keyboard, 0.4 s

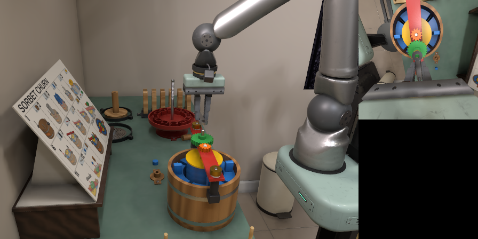R 77 356 816, 0 100 -1, -99 0 -13, 15. Base. Camera 632, 1 41 91, 100 -3 0

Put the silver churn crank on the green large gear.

> d1 f4 x15
